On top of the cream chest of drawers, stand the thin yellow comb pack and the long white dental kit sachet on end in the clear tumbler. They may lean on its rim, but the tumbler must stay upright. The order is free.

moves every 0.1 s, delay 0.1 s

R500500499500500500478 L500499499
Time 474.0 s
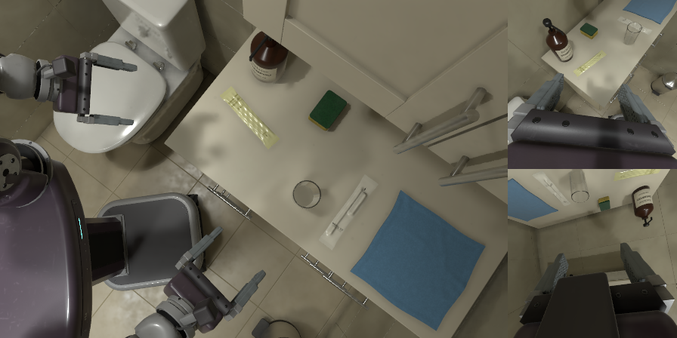C583 R494657232558557558429499571094e426566184 L440667308574567507491521403094e391563279

R506505499
R515514499499499501500
R525524499497498502500 L500500500
R532531498497498502500
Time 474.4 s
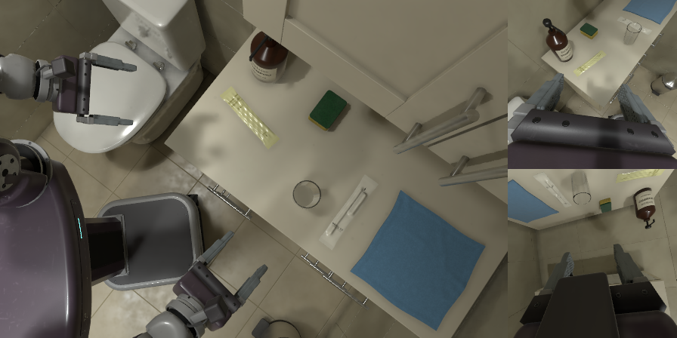C583 R501665232556559558428500569072e434569186 L440667308574567507491521403094e391563279

R535534497497498502500
R536535497497498502500
R536536497497498502500
R536536497497498502500
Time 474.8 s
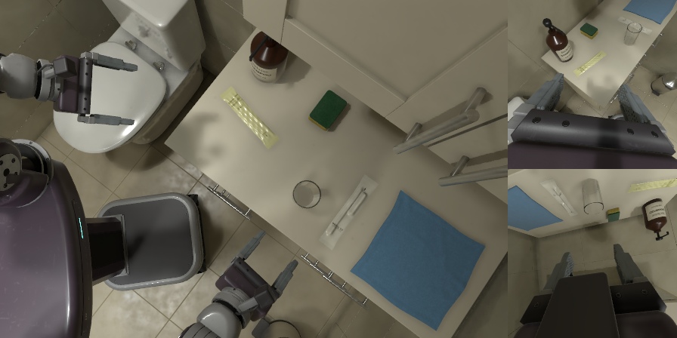C583 R517681232551564558425499567072e452581189 L440667308574567507491521403094e391563279

R535535498498499502500
R535535498498499501500
R535536498497499501500
R535536498497499501500
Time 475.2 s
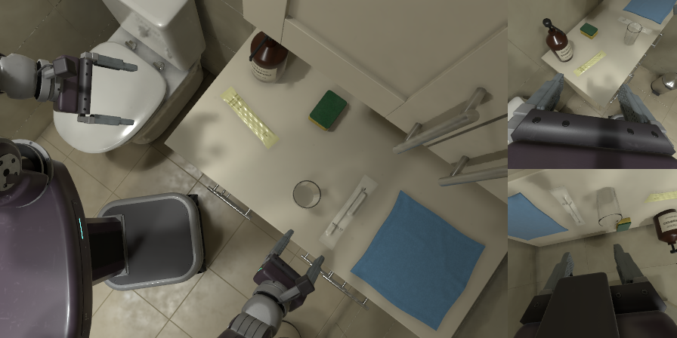C583 R530694232548567557424500565072e466597190 L440667308574567507491521403094e391563279

R534537499497498502500
R533538500497498502500
R531537500497498502500
R528536501497498501500
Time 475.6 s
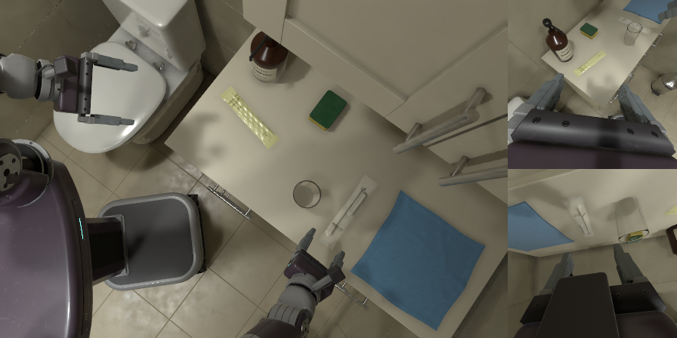C583 R544711232543571556421499562072e476615191 L440667308574567507491521403094e391563279

R521532501497499501500
R514525502497499501500
R508515502
R503506501
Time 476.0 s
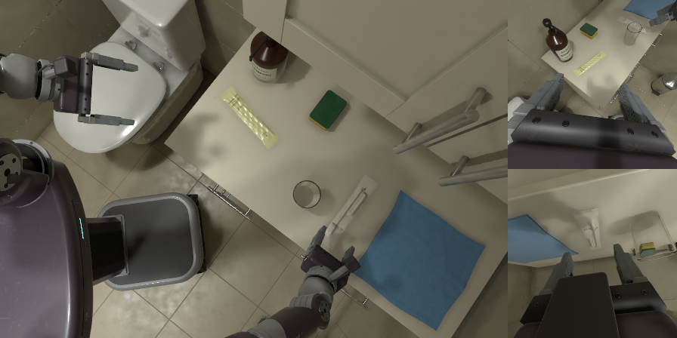C583 R551723233540574554420500560072e479630191 L440667308574567507491521403094e391563279

hold
hold
hold
hold
hold
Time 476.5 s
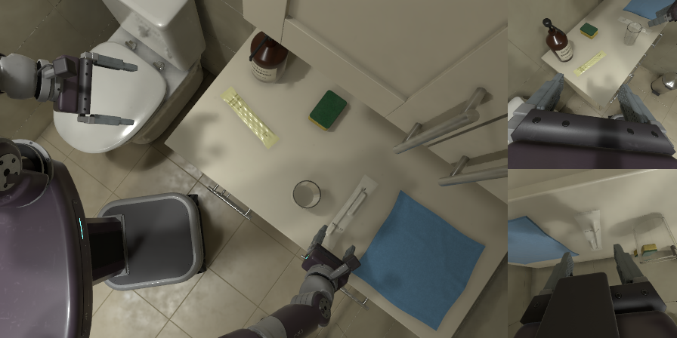C583 R551723233540574554420500560072e479630192 L440667308574567507491521403094e391563279

R499498499
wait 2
R499500500
R500507501
R501515503
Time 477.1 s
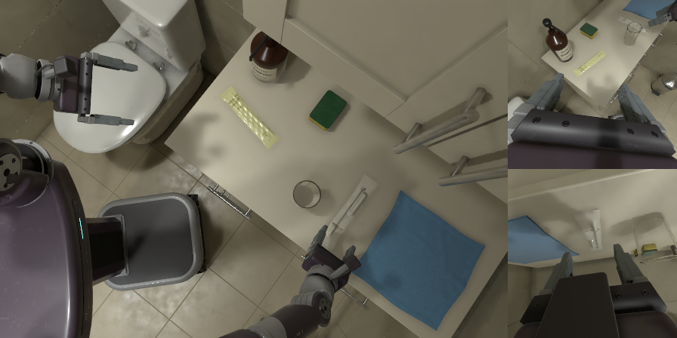C583 R551723233540574554420500560072e479632192 L440667308574567507491521403094e391563279

R503522506
R504525507
R503525506
R503521504
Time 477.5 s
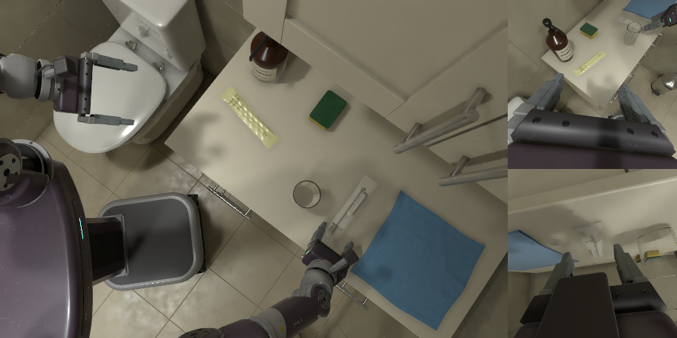C583 R552733236540574554420500560072e479644193 L440667308574567507491521403094e391563279

R501516502
R500511501
hold
R500507500
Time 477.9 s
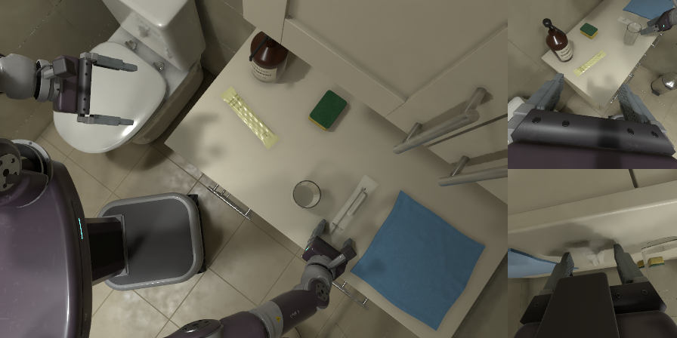C583 R553737237540574554420500560072e478651193 L440667308574567507491521403094e391563279

hold
hold
R500503500499501500460
R500500500499501500460
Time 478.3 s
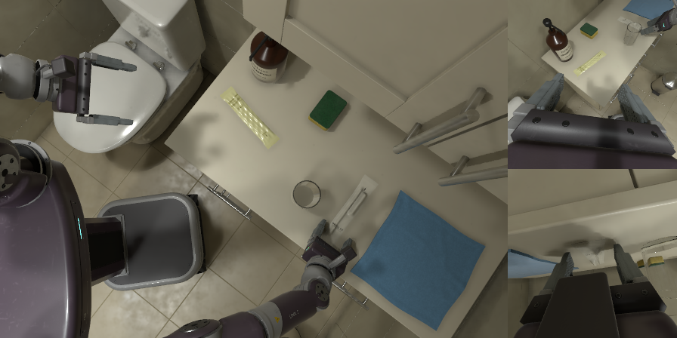C583 R553737236540574554420499560071e479650193 L440667308574567507491521403094e391564279

R500499501499500500460
R499499501499500499490
R499499500500500499490
R499499499500500500490
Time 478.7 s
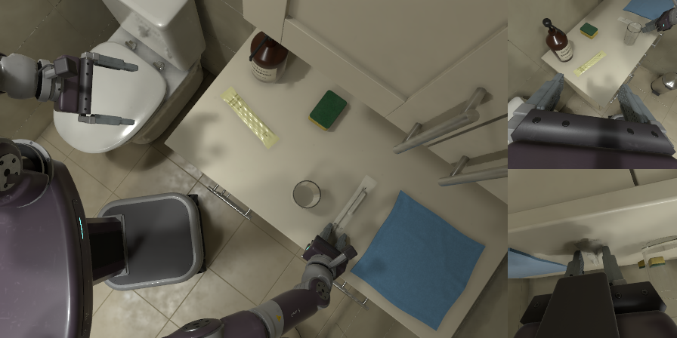C583 R553737237540574553420500560033e479649193 L441667308574567507491521403094e391564279

R499500499500500500490
R499499499500500500490
R499499499500500500490
R499499500500500500490
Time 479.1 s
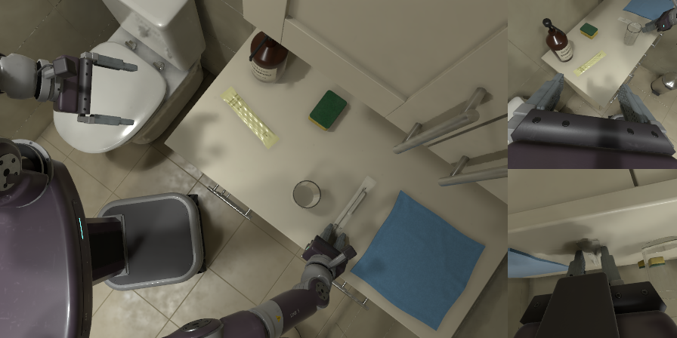C583 R553737237540574554420500560029e479649193 L440667308574567507491521403094e391563279

hold
R499498500
R499488499500501500500
R498476500501503502500
R497471501504508505500
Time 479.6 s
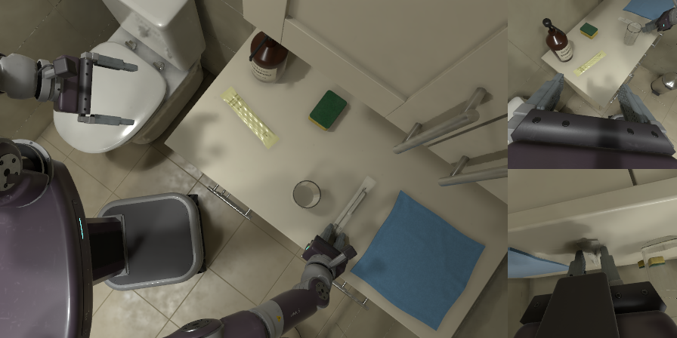C583 R553733237541574553422499562029e479644194 L440667308574567507491521403094e391563279

R497472501506512508500
R497473501508515510500
R496474502508515511500
R495474503508515511500
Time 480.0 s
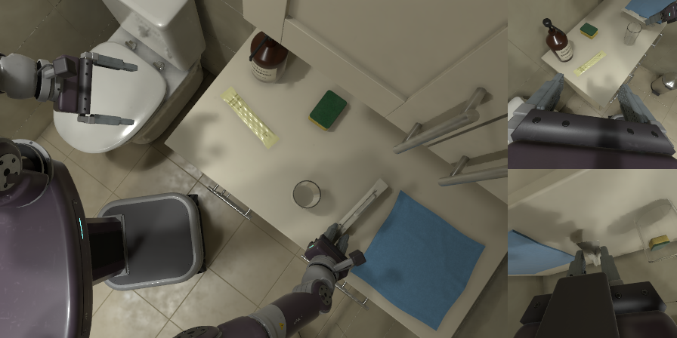C583 R552722238542574552437482575029e479631195 L440667308574567507491521403094e391563279

R495474504508515510500
R495475504507515510500
R494476504507515510500
R494476505508515510500
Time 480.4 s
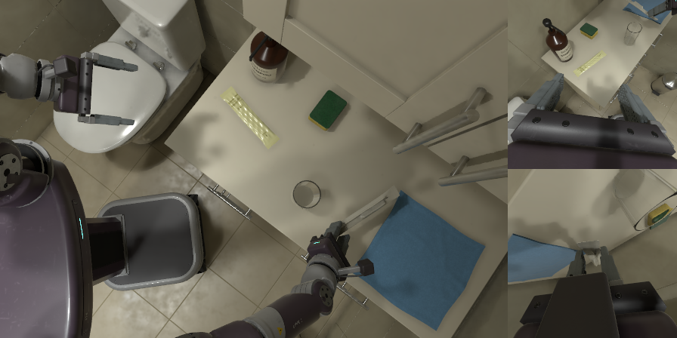C583 R551712239542575551459466585029e477621196 L440667308574567507491521403094e391563279

R494477505508515510500
R494478505508515511500
R493478506508515511500
R493478507507515510500
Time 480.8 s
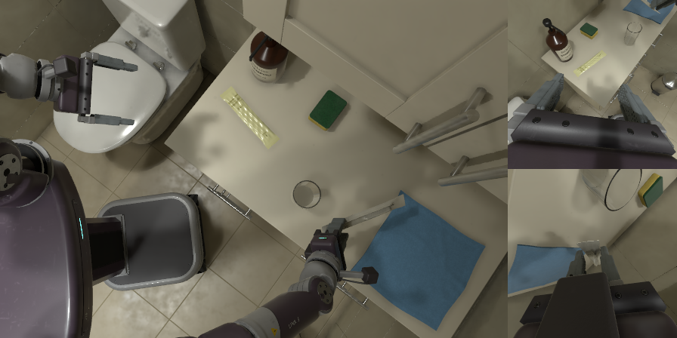C583 R549704242542576550482453587029e475612198 L440667308574567507491521403094e391563279

R493479506507515510500
R493480506508515510500
R493481507508515510500
R492482507507515510500
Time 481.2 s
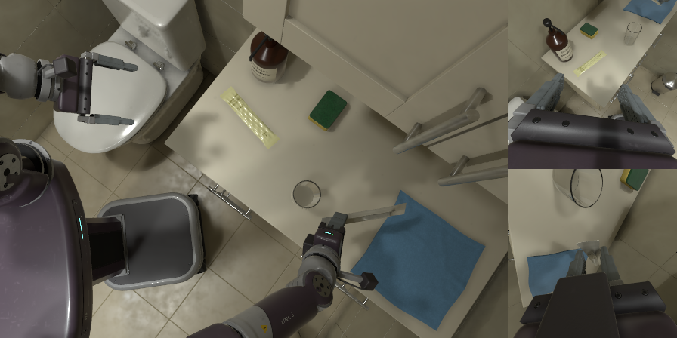C583 R546694245542577548512443581029e471605199 L440667308574567507491521403094e391563279

R493481507507515510500
R493482508508515510500
R493483508508515510500
R493484508508515510500
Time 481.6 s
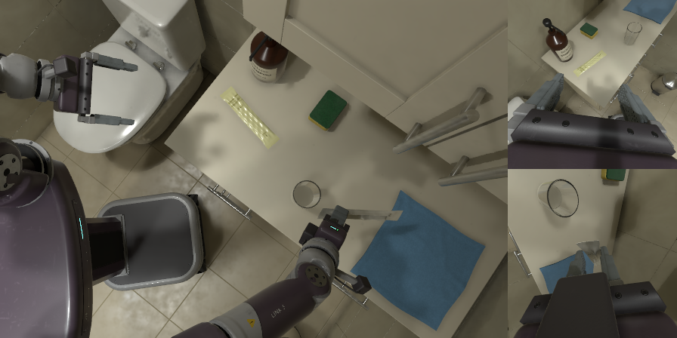C583 R543687248541578547538439569029e468600201 L440667308574567507491521403094e391563279

R493484508508515510500
R493485508508515510500
R493486508508515510500
R493486508508515510500
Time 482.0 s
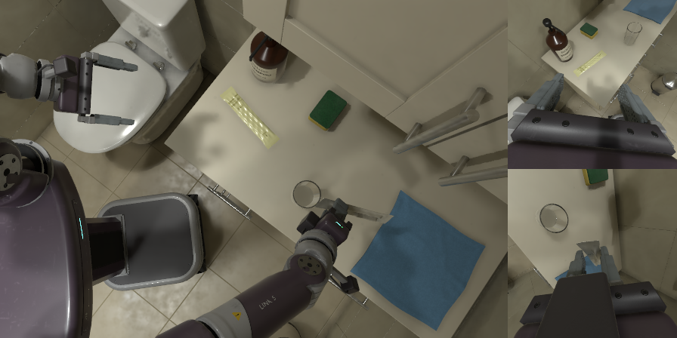C583 R541681252540579547561439551029e465596202 L440667308574567507491521403094e391563279

R493487508507515510500
R494488508507515510500
R495488508508515510500
R495489508508515510500
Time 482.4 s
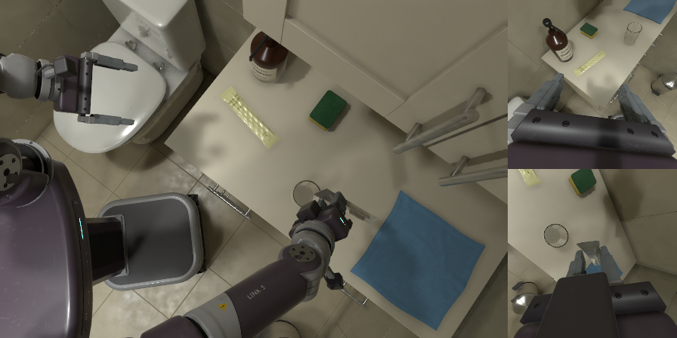C583 R539676256539580546579445529029e463593204 L440667308574567507491521403094e391563279

R495489508508515510500
R495491508508515510500
R495492508508515510500
R496492508508515510500
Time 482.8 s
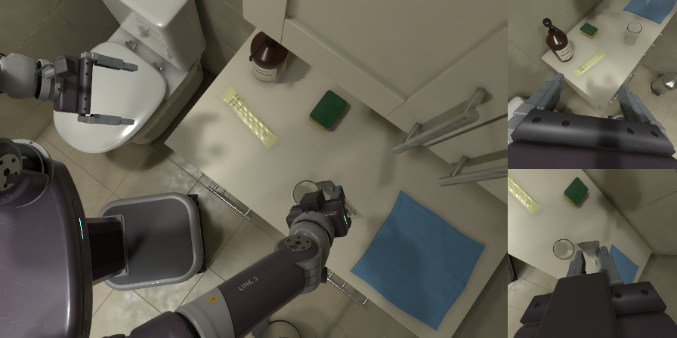C583 R537673260537581546590456504029e461592205 L440667308574567507491521403094e391563279

R497493507508514510500
R497494507508515510500
R498495507508515510500
R498496507507515510500
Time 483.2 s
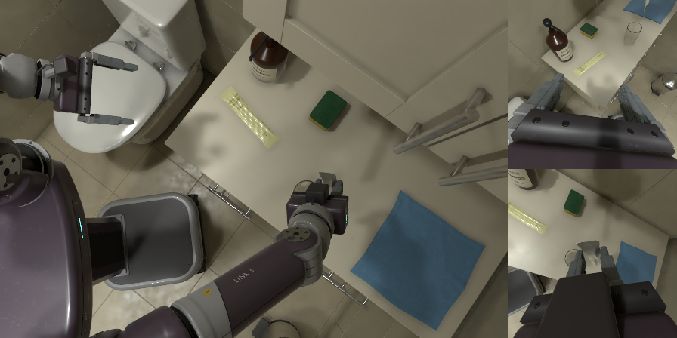C583 R536670263536581547593471479029e461592207 L440667308574567507491521403094e391563279

R499496506507515510500
R499497506508515510500
R500498506508515510500
R501499505508515510500
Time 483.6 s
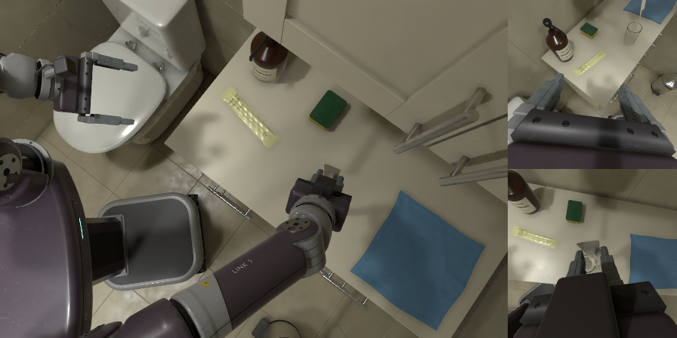C583 R536670266534581547590486459029e461594208 L440667308574567507491521403094e391563279

R501499504507514509500
R500499502505509505500
hold
R499499499
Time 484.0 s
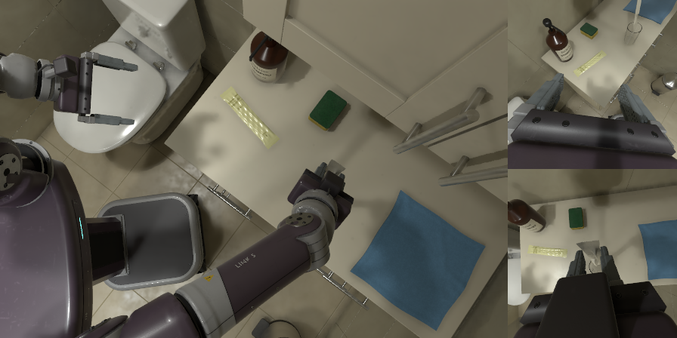C583 R537670268534581548583499444029e462595208 L440667308574567507491521403094e391563279

hold
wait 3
R499498498500500501500
hold
R499499498500500500500
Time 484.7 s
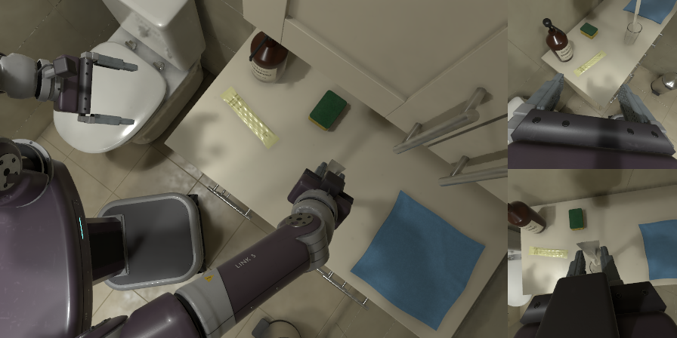C583 R537670267533581548583499444029e462595208 L440667308574567507491521403094e391563279

hold
hold
R498503498
R497509496
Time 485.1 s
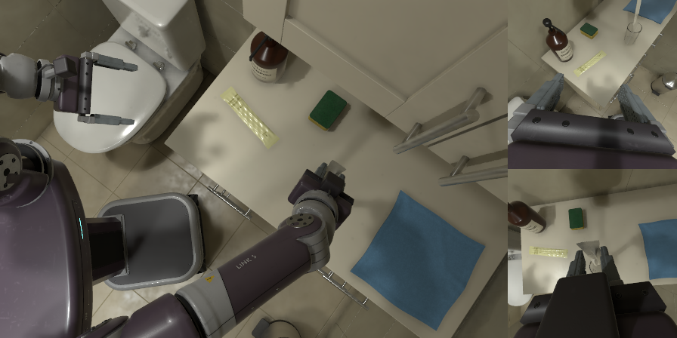C583 R537671267533581548583499444029e462595208 L440667308574567507491521403094e391563279

R497518496
R498525498
R499532499
R499533498
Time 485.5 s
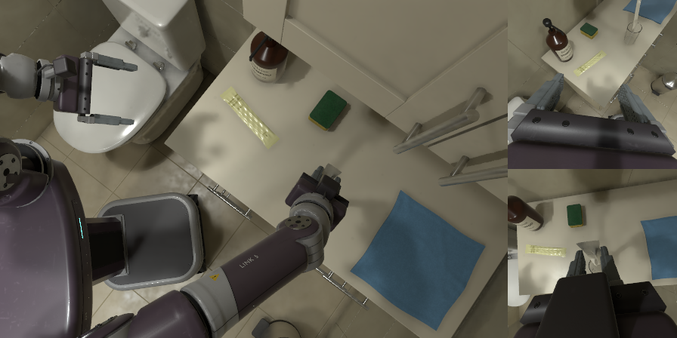C583 R536679267533581548583499444029e464600209 L440667308574567507491521403094e391563279

R499530498
R498526498
R498518498
R499512498
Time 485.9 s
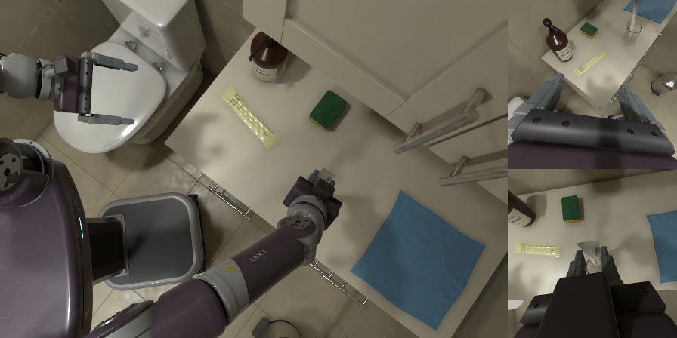C583 R536692266533581548583499444029e467606211 L440667308574567507491521403094e391563279

R499506499
hold
hold
hold
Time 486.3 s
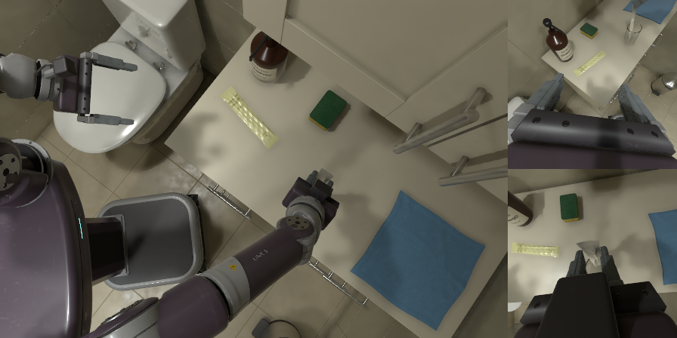C583 R536693267534580549583499444029e467607211 L440667308574567507491521403094e391563279

R498503498499500501540
R498503498499500501540
R498503498499500500540
R499498499500500499514
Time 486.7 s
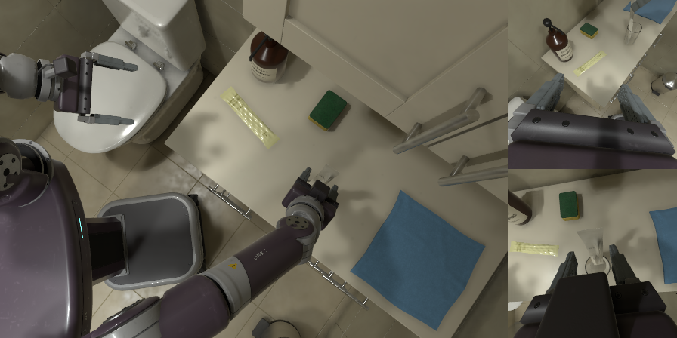C583 R536694266534581548583499444072e467607211 L441667308574567507491521403094e391564279

R498496498500500500500
R496490495
R493483491
R490476486
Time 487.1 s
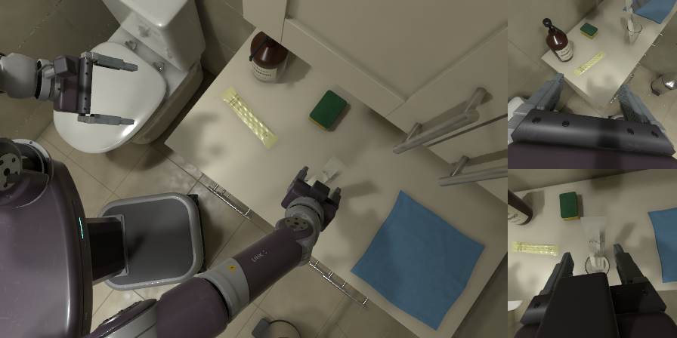C583 R534690264534581548583499444072e466603210 L440667308574567507491521403094e391563279

R489472484
R489470483
R489473485
R492484491
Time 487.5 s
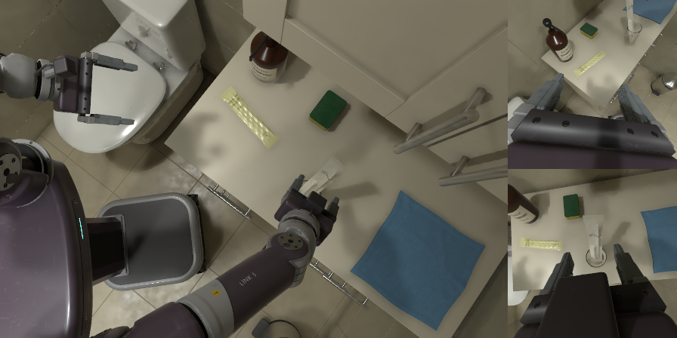C583 R531679259534581548583499444072e461592205 L440667308574567507491521403094e391563279

L499499499
R499499498
hold
R499499496 L500500500500501500478
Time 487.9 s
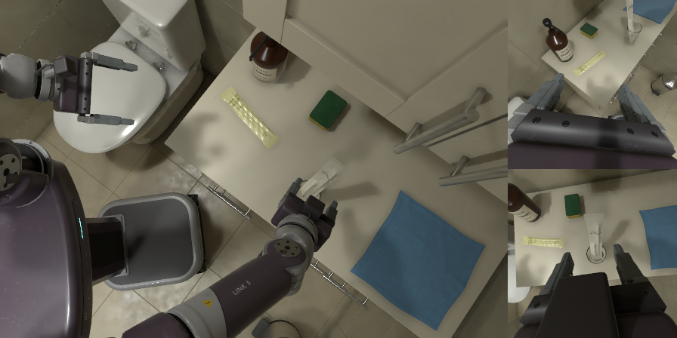C583 R530678258533581548583499444072e460590204 L440667308574567507490521403093e391563279

R500499481500503500500 L507508504499504501500
R502499463500507500500 L516517508499508502500
R504499451500510500500 L524525513498512503500
R504500447500510500500 L528529516498513503500
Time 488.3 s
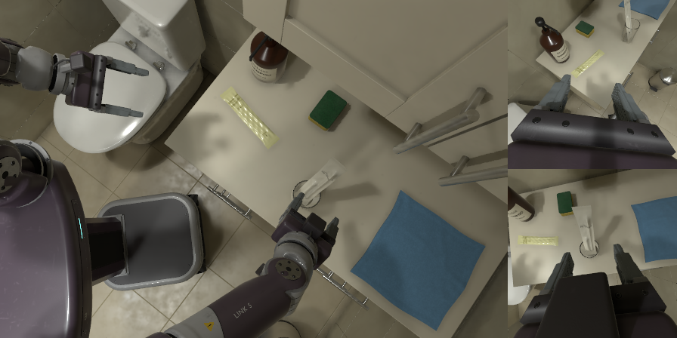C583 R531678245538581545578499437072e460587198 L447674312572569497479518404072e397568292

R504500445500510500500 L530532517498512503500
R503500444499511500500 L530533517498512503500
R503500443499511500500 L530533517498512503500
R503499443500511500500 L531534517498512503500
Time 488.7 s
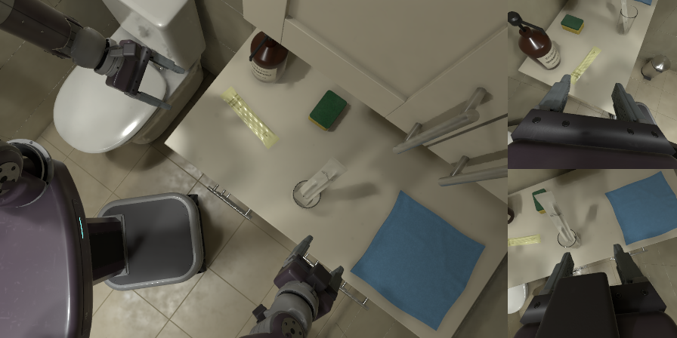C583 R534678220545581538566499425072e459582188 L462690320566572479459512410072e410581310

R503500444500510501500 L531534517499512503500
R502500446499510501500 L530535516499512502500
R502500453499509500500 L529536515498512502500
R501500464500507500500 L528536514498512503500
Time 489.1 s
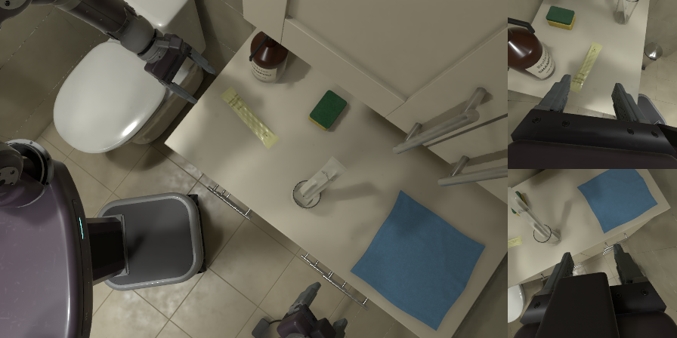C583 R536677199549581532555499417072e458581179 L475706327557574465442506419072e423597322

R500500479500504500500 L525536512498513504500
R499500491 L522536508498514504500
L516531503499512503500
L509524500499510502500
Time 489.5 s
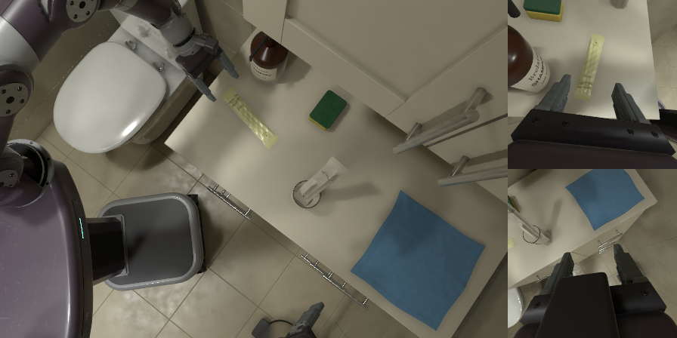C583 R536678196550581531553499415072e458580176 L483719330546575453429500430072e433616328

R498499499 L504512498
hold
L499499499
hold
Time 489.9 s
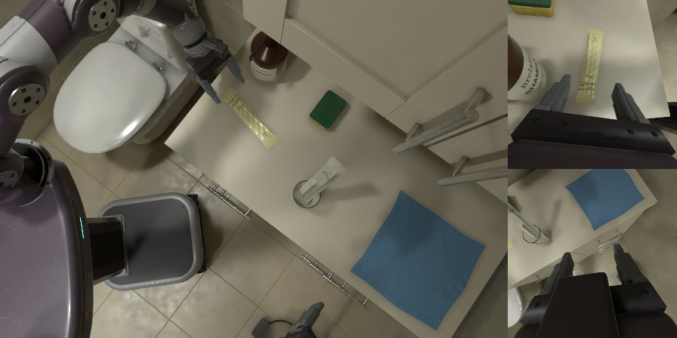C583 R536677196550581531553499415072e458580176 L484722330544575451425500433072e435620328

L499500499
L502506499
L504514498
L505521496
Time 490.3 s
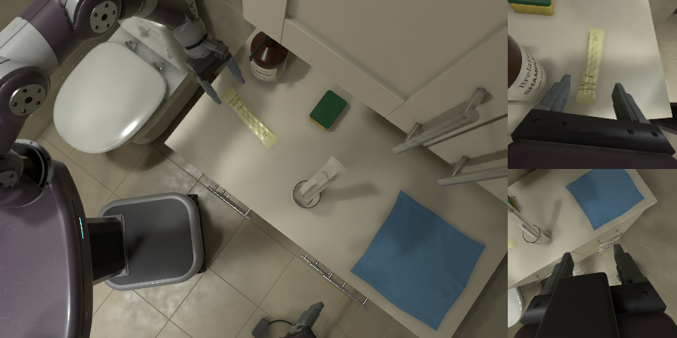C583 R536678196550581531553499415072e458580176 L485727329544575451425499433072e436623328

L506523495
L505522495
L503519496
L501514497
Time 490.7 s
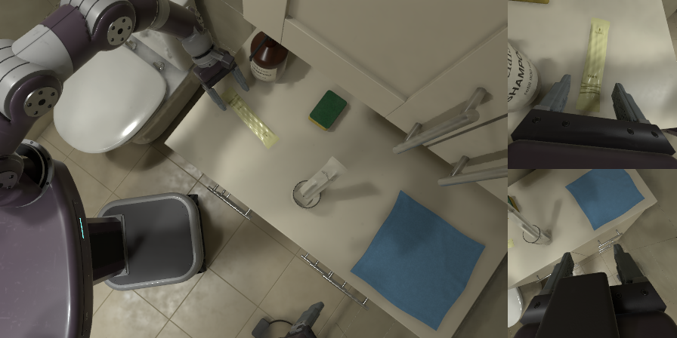C583 R536678196550581531553499415072e458580176 L487736328543575451425499433072e438632328

L499510498
L499504499
hold
L499503499500500501500
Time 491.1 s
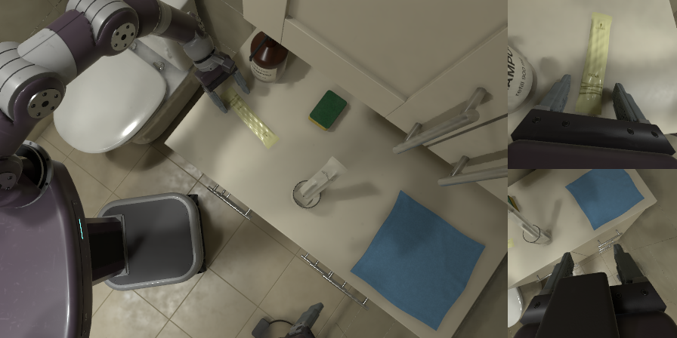C583 R536678195550581531553499415072e458580176 L487737327544575451425501433072e438635328

hold
L499503499500500501460
L499502499500500501460
L499501499499500501460
L501501500499500501490
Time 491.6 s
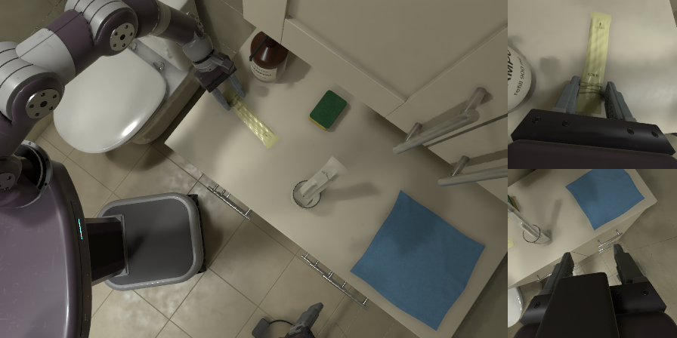C583 R535678196550581531553499415072e458581176 L487737327544576451425500433041e438634328

L501501499500500500490
L500501499500500500490
hold
hold
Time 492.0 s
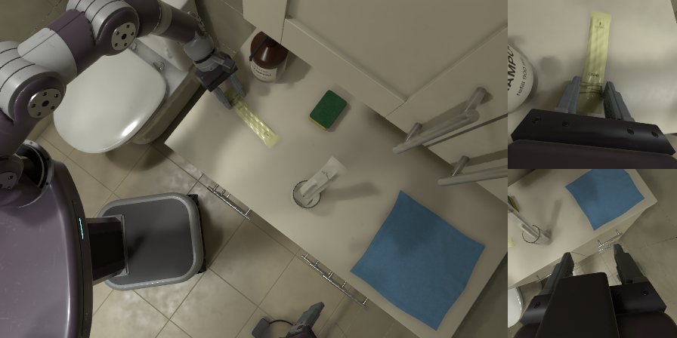C583 R536678196550581531553499415072e458581176 L487737328544576451425501433042e438634328

hold
L497489500
L494477501501501500500
L493466502506506500500
L493462499511510500500
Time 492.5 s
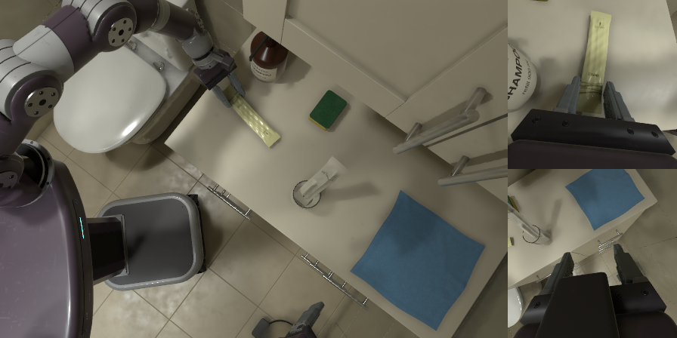C583 R536678196550581531553499415072e458580176 L486730329543577453424503436042e437626327

L494461494515512500500
L496463490515512501500
L498464486515512501500
L500466483515512500500
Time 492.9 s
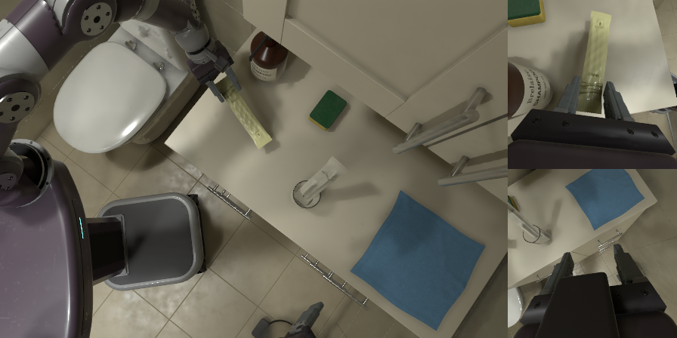C583 R536678196550581531553499415072e458580176 L484716326536586463415514449042e437605319

L501467479514512500500
L503468477514512500500
L505470474515512500500
L506472471515512500500
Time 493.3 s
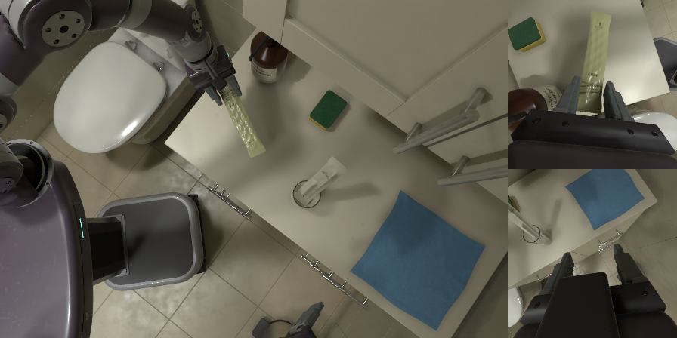C583 R536678196550581531553499415072e458580176 L486703318531592477408523468042e437590305

L507473470515512500500
L509474469515512501500
L511476468515512501500
L512478467515512500500
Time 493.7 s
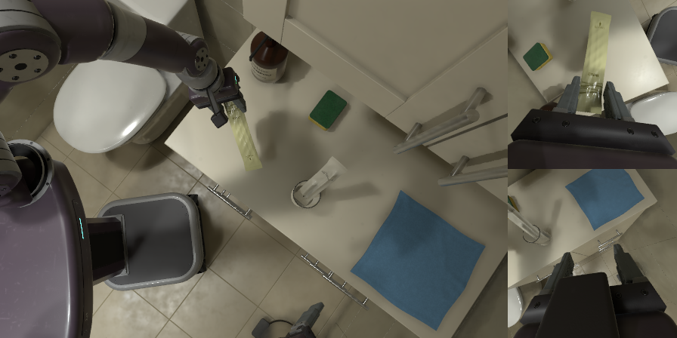C583 R536678196550581531553499415072e458580176 L490692305528596493404527490042e436579289

L514480468514511500500
L515480468514511500500
L516482468515511500500
L518483468515512500500
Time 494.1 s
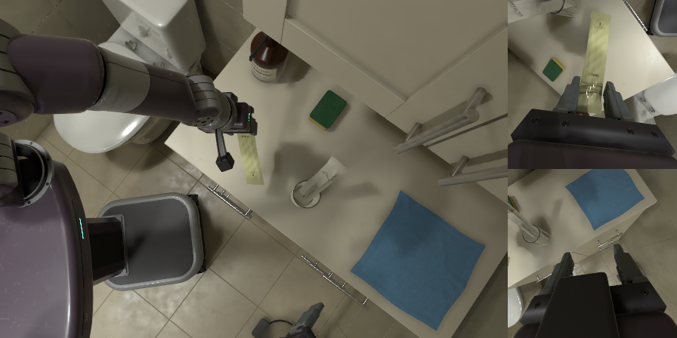C583 R536678196550581531553499415072e458580176 L497683291528596509404526513042e436574276

L520484470515512499500
L521485471515511499500
L523487472515511499500
L524488473515511499500
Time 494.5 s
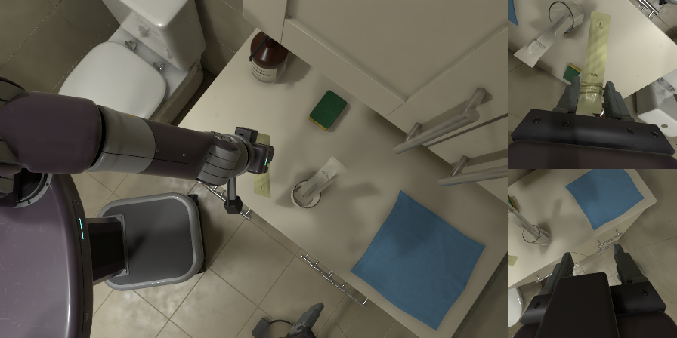C583 R536678195550581531553499415072e458580176 L507677277531591527409520536042e438576264

L525489476515512499500
L525490478515512499500
L526493481515512499500
L527494484515512499500
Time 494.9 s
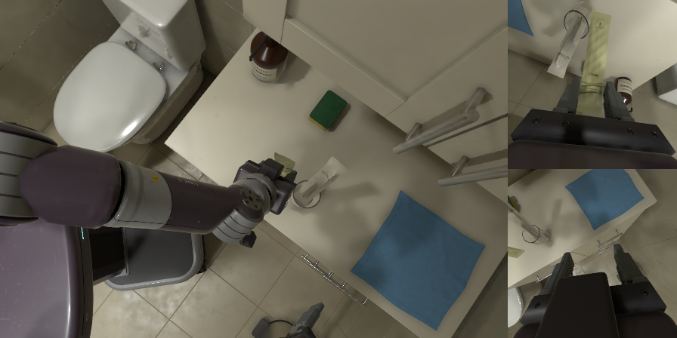C583 R536678195550581531553499415072e458580176 L517673268536585539416512553042e443581255

L529495488514511499500
L529496492513510499500
L526499496508506500500
L522500499
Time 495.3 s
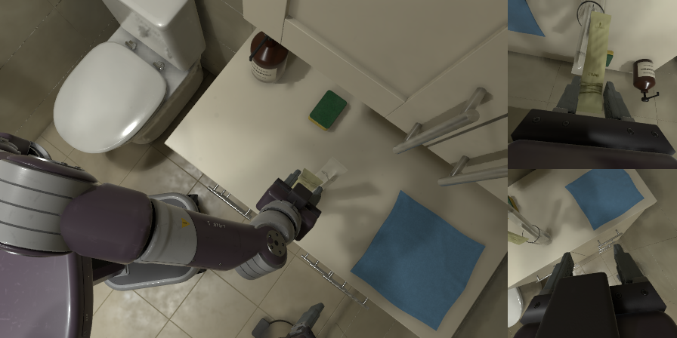C583 R536678195550581531553499415072e458580176 L529672263542576549425499566042e450590250

L513500501500501499500
hold
hold
L498499501
